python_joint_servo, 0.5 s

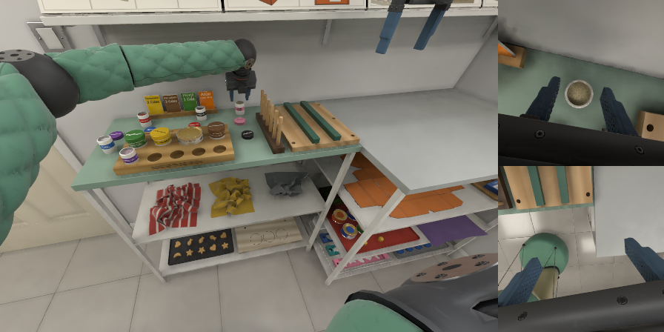R joints 16 119 5 115 125 -96 25, 505 -542 309, 0 0 -100, 0 -100 0, 110. L joints 100 2 -96 75 73 -75 69, 902 -263 73, 50 -7 -87, -14 -99 0, 54. Torso joints 482. Base. Camera 139 -35 398, 70 -25 -67, -34 -94 0
right.servo_j([0.277, 2.076, 0.091, 2.015, 2.176, -1.682, 0.431])
right.gripper.move(0.110)
left.servo_j([1.751, 0.028, -1.671, 1.302, 1.277, -1.310, 1.200])
left.gripper.move(0.054)
torso.move(0.482)
base.move(0.000, 0.000, 0.000)

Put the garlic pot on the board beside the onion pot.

right.servo_j([0.276, 2.075, 0.090, 2.015, 2.175, -1.681, 0.431])
left.servo_j([1.728, 0.028, -1.687, 1.308, 1.253, -1.290, 1.216])
